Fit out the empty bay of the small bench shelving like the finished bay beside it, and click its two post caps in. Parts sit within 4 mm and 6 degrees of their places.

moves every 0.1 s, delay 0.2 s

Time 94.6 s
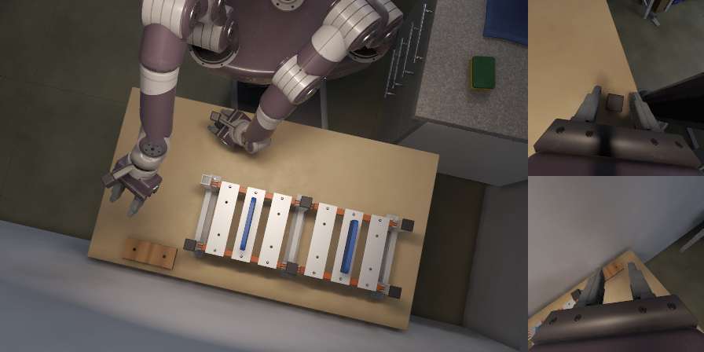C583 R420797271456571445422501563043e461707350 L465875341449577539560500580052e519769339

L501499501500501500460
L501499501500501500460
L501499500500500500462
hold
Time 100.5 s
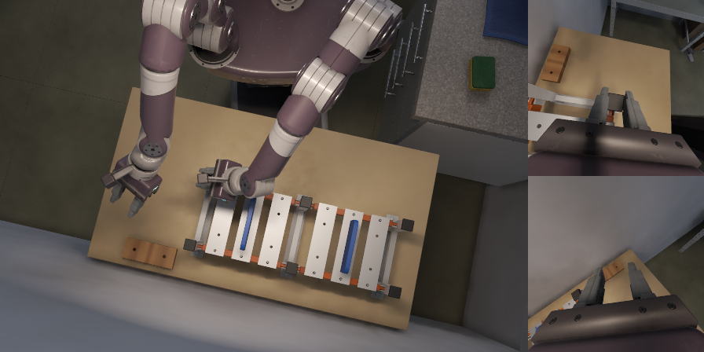C583 R420797271456571445422501563043e462707350 L459833292436576513521501598028e528746328

L502497502500501499515
hold
hold
hold
L502494500
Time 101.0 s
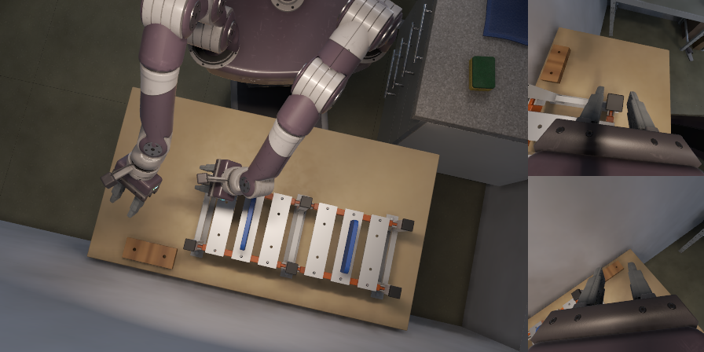C583 R420797271456571445422501563043e462707350 L459832292437576514522501598043e528746328

L503482500
L512474498
L527472496
L537472493500500500500
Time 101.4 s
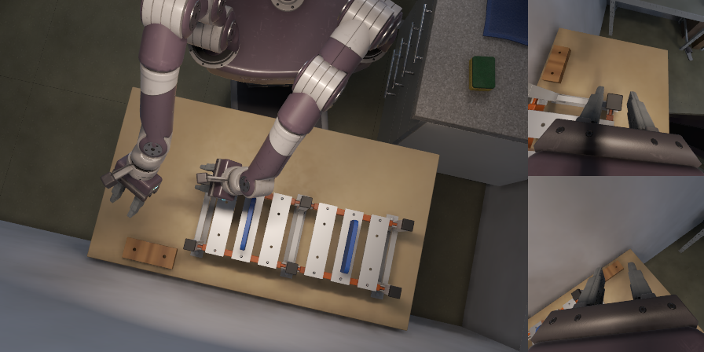C583 R420797271456571445422501563043e462707350 L460829292437577514522501598043e529743329

L540474492
L536478493
L527483495e516491503
L517490498e510496502
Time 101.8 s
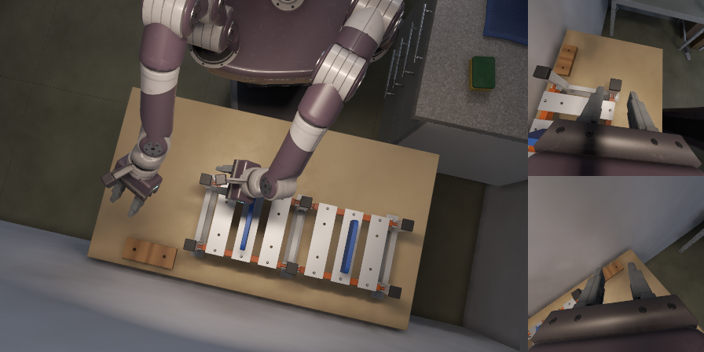C583 R421797271456571445422501563043e462707350 L473817289437577513522501598043e538734331

L508495500e504499501
Le501500499
hold
hold
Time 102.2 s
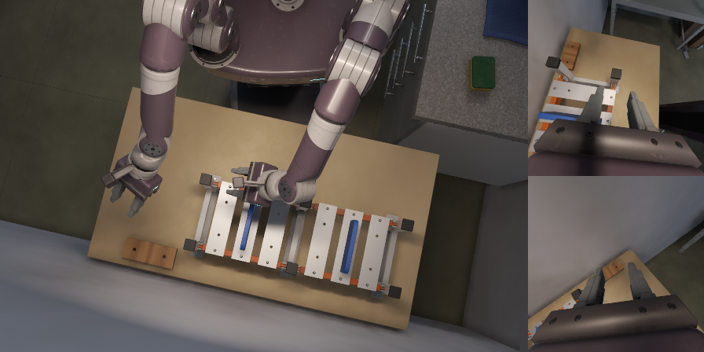C583 R420797271456571445422501563043e462707350 L481813287437577513522501598043e543731332

hold
hold
hold
hold
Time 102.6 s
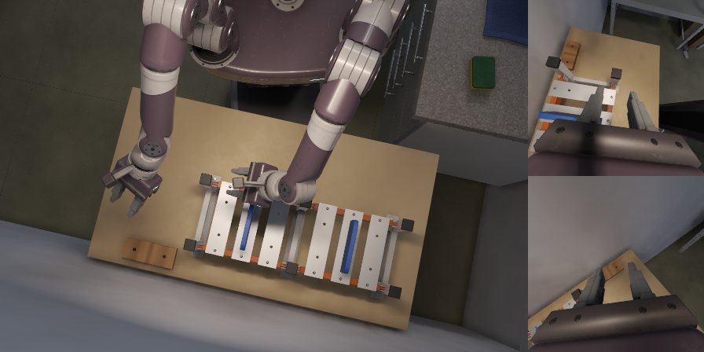C583 R420797271456571445422501563043e462707350 L481813287437577514522501598043e543731332

hold
hold
hold
hold
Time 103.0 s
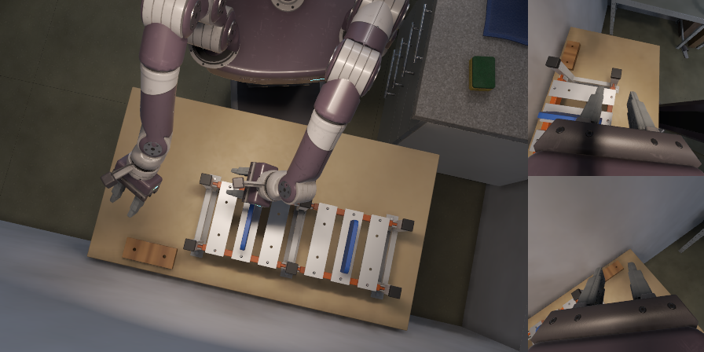C583 R420797271456571445422501563043e462707350 L481813287437577514522501598043e543731332

done
